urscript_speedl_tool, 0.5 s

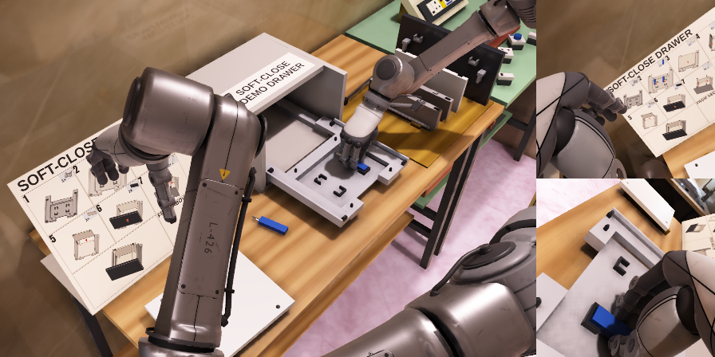R 215 934 983, -8 100 2, -67 -4 -74, 13, tips 16 35 134, 26 64 135, 7 64 135, -11 47 60. L -174 548 520, 0 100 0, 74 0 -67, 104, tips 9 10 133, 25 -112 135, 7 -113 135, -11 -113 131. Base. Camera 976, 0 71 70, 100 0 0

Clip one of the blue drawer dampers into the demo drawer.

speedl(in_tool([0.001, -0.003, -0.003, 0.00, 0.00, 0.00]), a=5) # right
rq_move(207) # right
set_thumb([-0.004, -0.046, 0.013]) # right
set_index([0.002, 0.024, 0.006]) # right
set_middle([0.003, 0.026, 0.009]) # right
set_ring([0.000, 0.000, 0.000]) # right
speedl(in_tool([0.000, 0.000, 0.000, 0.00, 0.00, 0.00]), a=5) # left
rq_move(0) # left
set_thumb([0.000, 0.000, 0.000]) # left
set_index([0.000, 0.000, 0.000]) # left
set_middle([0.000, 0.000, 0.000]) # left
set_ring([0.000, 0.000, 0.000]) # left
set_base([0.000, 0.000, 0.000])
